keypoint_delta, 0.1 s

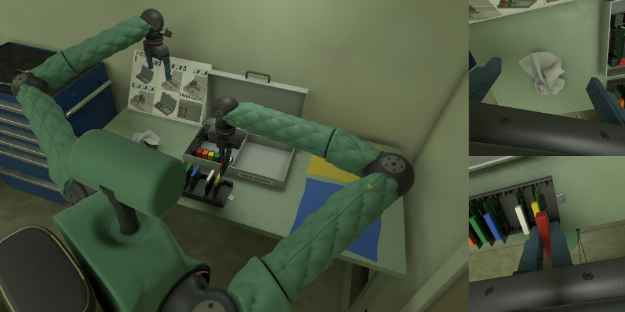R -8 790 842, 0 100 0, 94 0 -34, 11. L -298 674 1244, 0 100 0, 73 0 -69, 110. Base. Camera 1835, 2 68 73, 100 -3 0

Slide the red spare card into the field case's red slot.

R488495534510501495490501503 L500501501 B500500500
